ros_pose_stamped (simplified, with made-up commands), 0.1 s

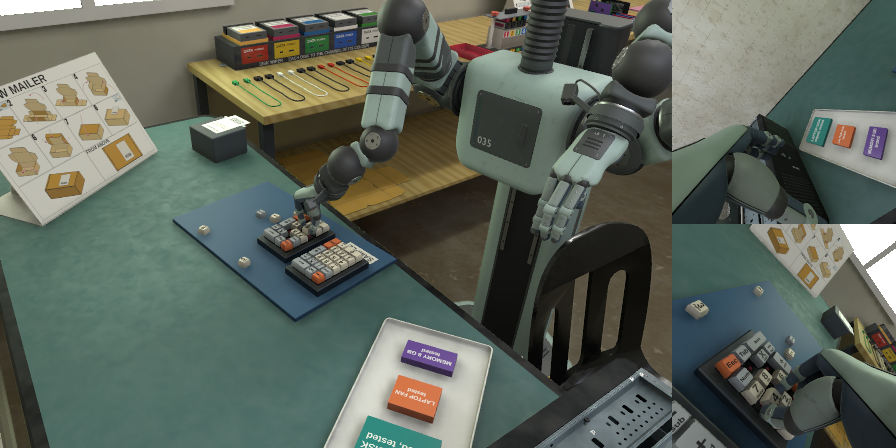R 468 -207 60, 0 -1 -100, -1 -100 1, 8, tips 13 24 105, 13 52 106, 5 37 57, -8 35 51. L 439 281 309, 0 0 -100, -100 0 0, 81, tips 13 10 103, 18 -89 104, 3 -89 105, -11 -90 102. Base. Camera 1069 532 686, -57 -62 -55, -74 67 2
right_pose: {position: {x: 0.4679, y: -0.2074, z: 0.0601}, orientation: {x: 1.000, y: -0.006, z: 0.001, w: 0.004}}
right_gripper: {position: 0.0077}
right_thumb: {thumb_x: 0.0129, thumb_y: 0.0243, thumb_z: 0.1047}
right_index: {index_x: 0.0128, index_y: 0.0522, index_z: 0.1059}
right_middle: {middle_x: 0.0055, middle_y: 0.0369, middle_z: 0.0571}
right_ring: {ring_x: -0.0080, ring_y: 0.0348, ring_z: 0.0514}
left_pose: {position: {x: 0.4394, y: 0.2812, z: 0.3090}, orientation: {x: 0.707, y: -0.707, z: -0.001, w: 0.000}}
left_gripper: {position: 0.0806}
left_thumb: {thumb_x: 0.0126, thumb_y: 0.0103, thumb_z: 0.1033}
left_index: {index_x: 0.0177, index_y: -0.0890, index_z: 0.1043}
left_middle: {middle_x: 0.0034, middle_y: -0.0895, middle_z: 0.1053}
left_ring: {ring_x: -0.0106, ring_y: -0.0901, ring_z: 0.1021}
base: {forward: 0.0000, left: 0.0000, turn_left: 0.000}

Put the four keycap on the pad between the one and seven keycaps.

right_pose: {position: {x: 0.4675, y: -0.2072, z: 0.0513}, orientation: {x: 1.000, y: -0.009, z: 0.001, w: 0.004}}
right_gripper: {position: 0.0086}
right_thumb: {thumb_x: 0.0130, thumb_y: 0.0234, thumb_z: 0.1048}
right_index: {index_x: 0.0139, index_y: 0.0518, index_z: 0.1060}
right_middle: {middle_x: 0.0054, middle_y: 0.0368, middle_z: 0.0573}
right_ring: {ring_x: -0.0080, ring_y: 0.0349, ring_z: 0.0514}
left_pose: {position: {x: 0.4398, y: 0.2809, z: 0.3089}, orientation: {x: 0.707, y: -0.707, z: -0.001, w: 0.000}}
base: {forward: -0.0001, left: -0.0002, turn_left: 0.000}
